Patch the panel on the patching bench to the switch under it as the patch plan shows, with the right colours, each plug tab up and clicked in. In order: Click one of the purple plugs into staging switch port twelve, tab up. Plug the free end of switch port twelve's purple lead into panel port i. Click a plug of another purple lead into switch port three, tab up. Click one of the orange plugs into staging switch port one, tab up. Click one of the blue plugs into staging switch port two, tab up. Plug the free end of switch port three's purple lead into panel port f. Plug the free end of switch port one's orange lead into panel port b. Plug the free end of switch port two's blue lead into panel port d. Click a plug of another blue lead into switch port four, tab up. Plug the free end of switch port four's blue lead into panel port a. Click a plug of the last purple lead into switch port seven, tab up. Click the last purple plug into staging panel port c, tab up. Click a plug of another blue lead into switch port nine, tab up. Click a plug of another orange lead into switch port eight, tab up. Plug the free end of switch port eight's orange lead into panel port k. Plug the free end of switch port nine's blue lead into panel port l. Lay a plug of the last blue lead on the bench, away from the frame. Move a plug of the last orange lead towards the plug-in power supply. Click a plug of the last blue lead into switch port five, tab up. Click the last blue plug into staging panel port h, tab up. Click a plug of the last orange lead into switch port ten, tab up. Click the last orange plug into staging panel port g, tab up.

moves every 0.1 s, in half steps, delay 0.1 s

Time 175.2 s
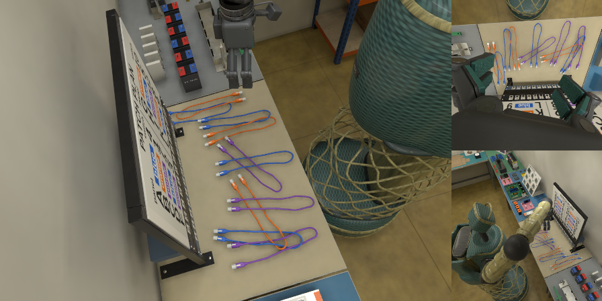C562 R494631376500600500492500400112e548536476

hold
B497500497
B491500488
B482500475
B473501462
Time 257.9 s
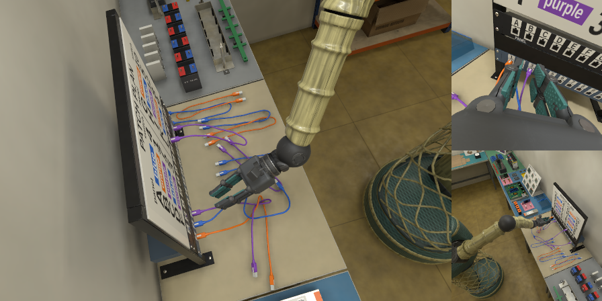C562 R474692318417535457454500589025e566580403

R512496560500464500500
R512494560500466500500
R512492558500466500500
R510492550500470500500
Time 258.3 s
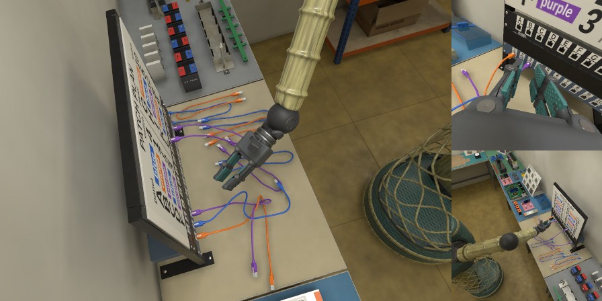C562 R477691331431535437433500574025e564586435

R506494544500472498500
R506496538500474498500
R506496538500476500500
R506496534500480500500
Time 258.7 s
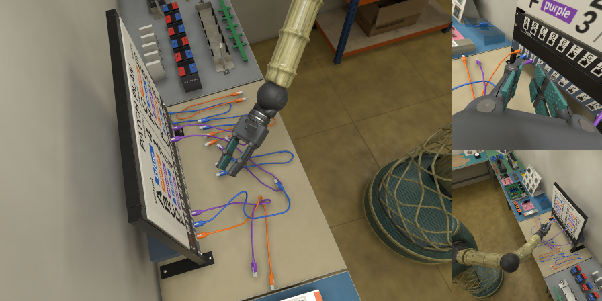C562 R480690341446536424419500558025e568607470

R504496526498484500500
R502496522498488500500
R504500516500490500500
R506498514500490500500
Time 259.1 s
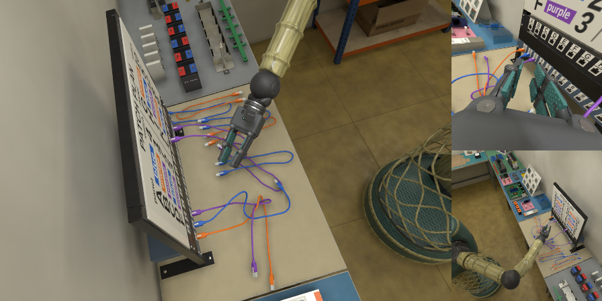C562 R480689345453536420414501551025e570623482

R504498518500492502500
R500496522500492502500
R504496516500490500500
R504498514500490500500
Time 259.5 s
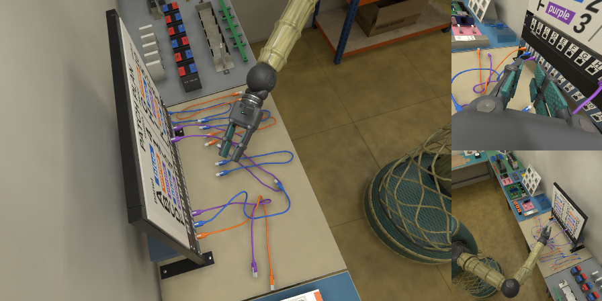C562 R481689350459536417410500544025e574641492

R504498514498492500500
R506496514498490500500
R506496520500488500500
R506496526500486500500
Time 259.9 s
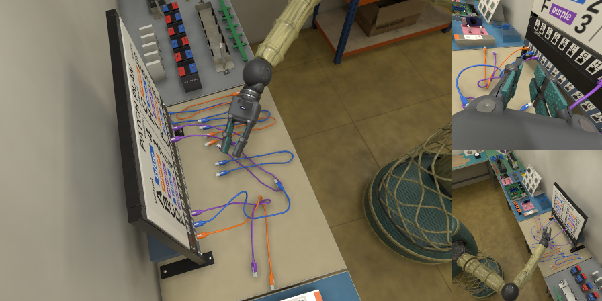C562 R482689354465536414407500538025e577649495

R506498520500490500500
R504498510500494500500
R502498502
hold
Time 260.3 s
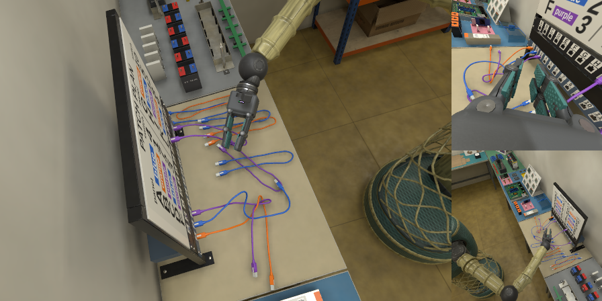C562 R482688357470536412405500532025e579651497

hold
R504500484500498500500
R508502464500494500500
R514508432500490500500
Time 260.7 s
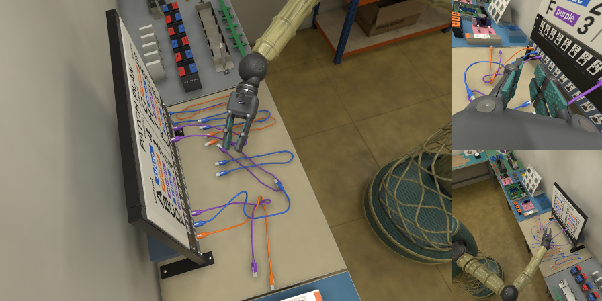C562 R483688355471536411405500531025e578652496

R518512408500486500500e458520444
R522518392500484500500
R522526388498484500500
R522528384498484500500
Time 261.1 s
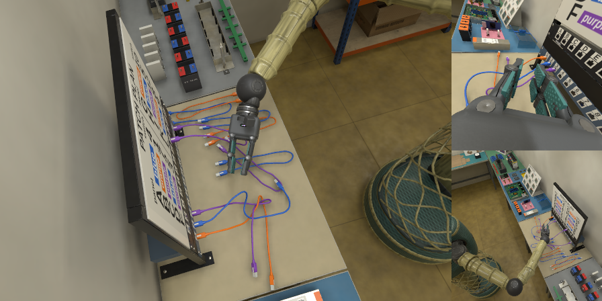C562 R487693332482535408402500520025e567656481

R522532384500482500500e454532414
R522538386500482502500e460542414
R522544388498484502500e464548410
R520544390498484500500e466544404
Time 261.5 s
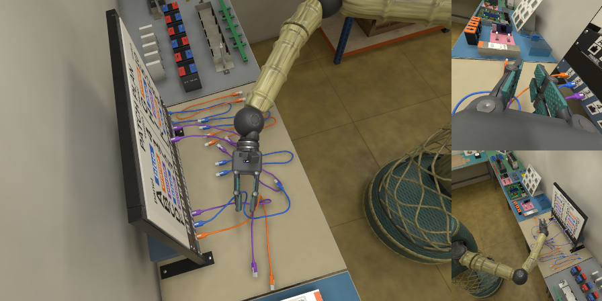C562 R491701307494535406400500507025e558664462

R520548392500484500500e472544404
R518550398500484500500
R516548408498486500500
R510536436498490500500
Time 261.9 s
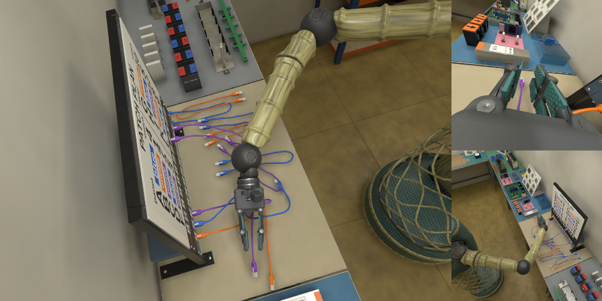C562 R494711285506534406400500494025e552674441

R504526464500494500500
R500510484
R502504492
hold
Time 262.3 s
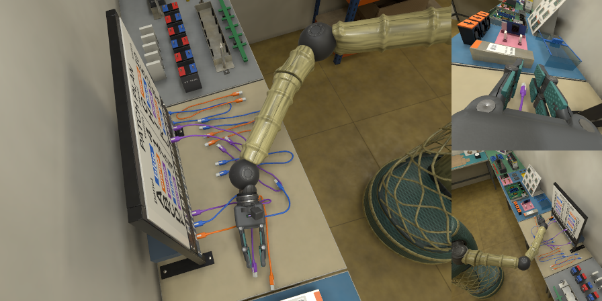C562 R494715280508534406400500491025e551676436

hold
hold
R498502500504500496500
R494506500508500488500
R490510496516502478500e490474474
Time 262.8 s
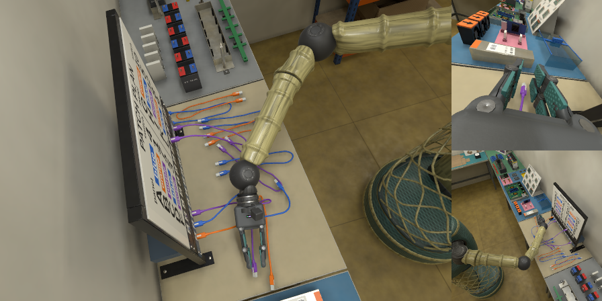C562 R494715280509535407400502491025e551676435

R488516494522504468500e486464460
R486522492526506464500e486460452
R486524494524508466500
R492526494518506476500
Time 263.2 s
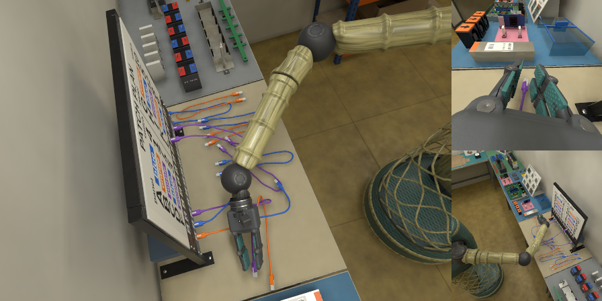C562 R491719279516546413404527497025e548668426

R494526498512504486500
R500520496
R500512498502500498500
R502506498
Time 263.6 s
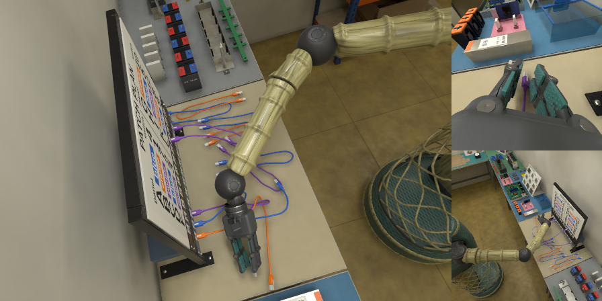C562 R490724278518551416407536502025e548667422

hold
hold
hold
hold
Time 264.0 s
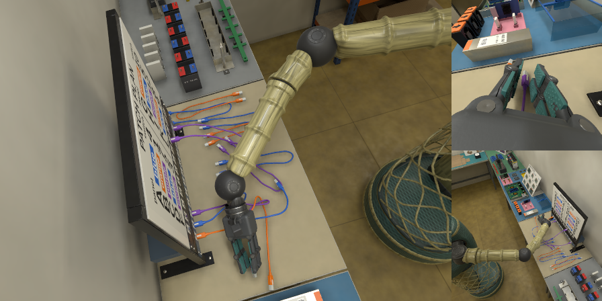C562 R490725278519551416407537502025e548667422

hold
R498500500496498490500
R494498502494498480500
R492500502494498478500
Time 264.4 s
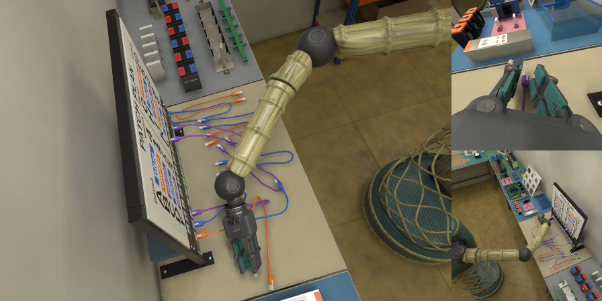C562 R490725278522549415409541500025e548669420

R492500502494498480500
R496500502494498486500
R498500500
hold
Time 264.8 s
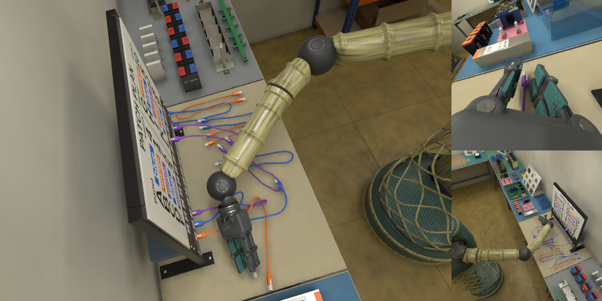C562 R488724279528542414414552497025e548673418

R500500498500498498500
hold
hold
hold
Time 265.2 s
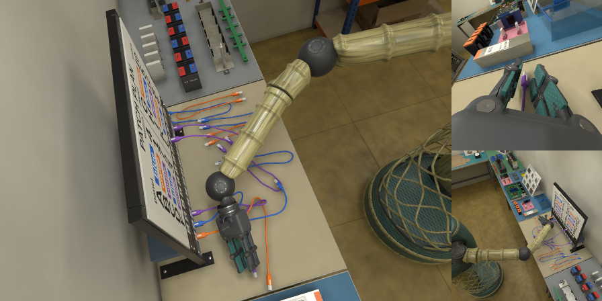C562 R488725279529542414415552497025e548673417

hold
hold
R500500500500500500490
hold
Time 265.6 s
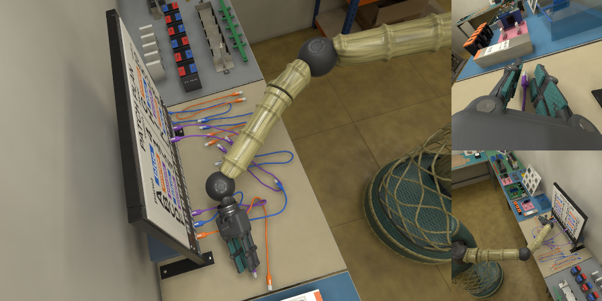C562 R488724279529542414415552497025e548673417

hold
hold
hold
hold
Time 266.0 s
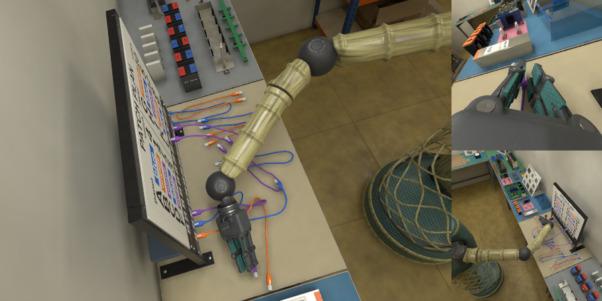C562 R488725279528542414415552497015e548673417

R502498500498498502500
R504500500496496514500
R508500500496496528500e500504520
R510500500494494538500e502502528
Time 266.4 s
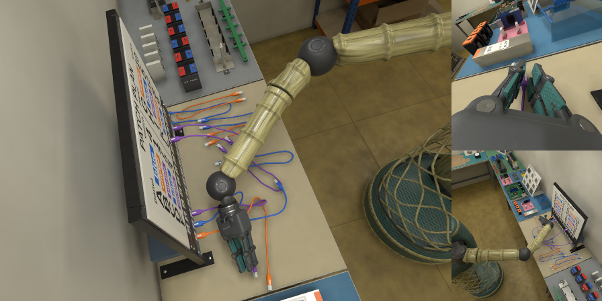C562 R488725279527543414412548496015e548673418

R510500502494494542500e502500532
R510502502494494544500e502500532
R512502500494494542500e502502528
R510506500496494534500e504502524
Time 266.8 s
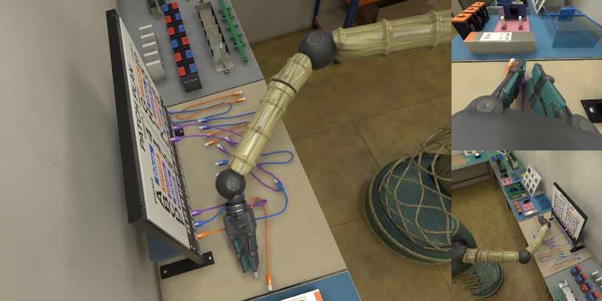C562 R491724279516546413402515490015e549672426

R506506500498496526500e504506518
R502506500498498514500
hold
hold
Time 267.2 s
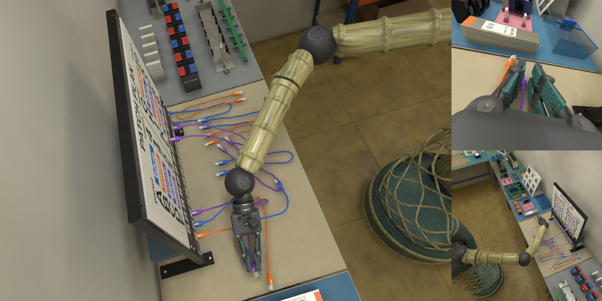C562 R492725279511547412401500487015e550673429

hold
R496504500
R498504502498498508504
R502506504490494522500
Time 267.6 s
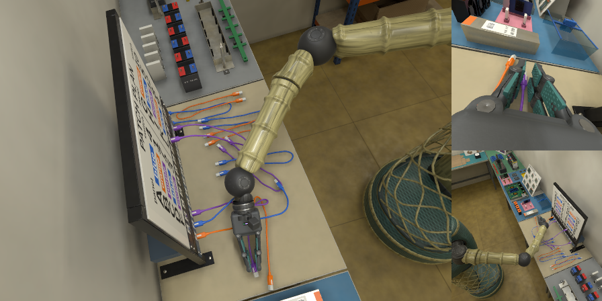C562 R492725279511546412401499487015e550674429

R506506504486490530500
R508502502484490530500
R508498500486492524500
R506500500492496514500
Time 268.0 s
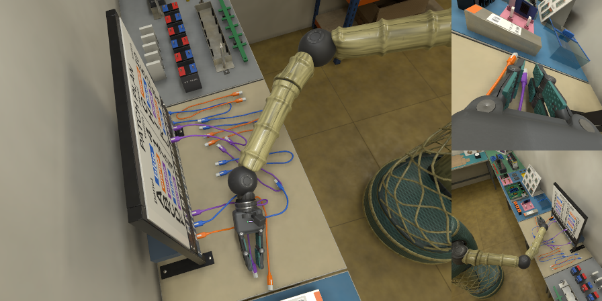C562 R493725280508541409404480482019e552680432

hold
hold
hold
hold
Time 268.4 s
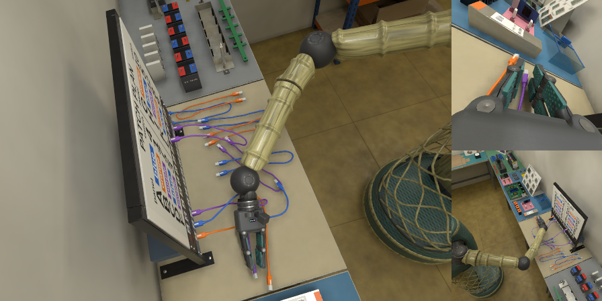C562 R494726280508538408405473481019e552682433

hold
hold
R500500498
R500500496
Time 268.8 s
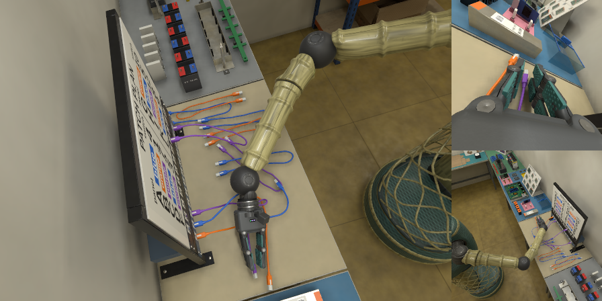C562 R494726280508538408405473481019e552682433

hold
hold
hold
hold
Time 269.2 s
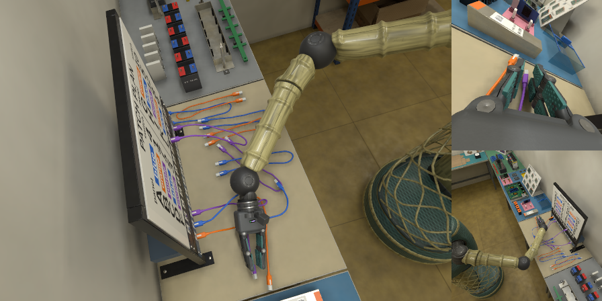C562 R494726280508538408405474481019e552682433

hold
R500500500500500500481
hold
hold
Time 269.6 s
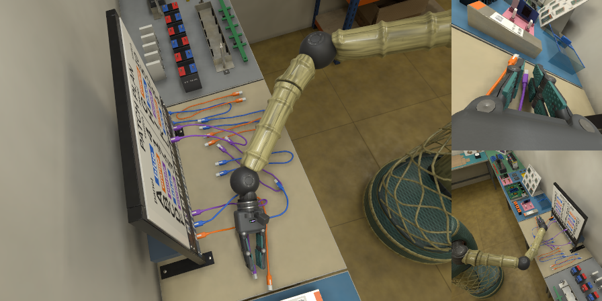C562 R493726280508538408405474481011e552682433

R502498498
hold
hold
R500500500
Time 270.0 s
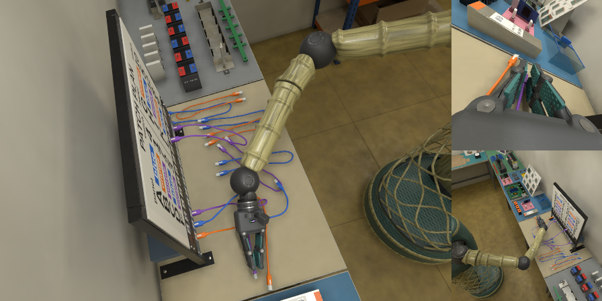C562 R494726280508538408405474481010e552682433

hold
hold
R502490500
R502482502498500502500
R502472512498500506500
